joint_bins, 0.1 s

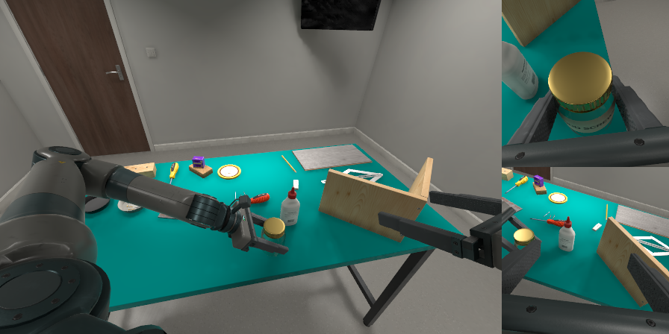R joints 52 29 -27 138 -116 87 20, 544 -42 347, 49 72 -50, 83 -55 3, 128. L joints 65 73 -96 135 28 -29 -135, 514 211 95, 55 -57 -61, -71 -70 1, 71. Torso joints 791. Camera 127 51 653, 67 46 -58, 56 -83 0

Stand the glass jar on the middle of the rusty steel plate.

128 128 128 128 128 128 128 255 128 128 128 128 128 128 128 121 128
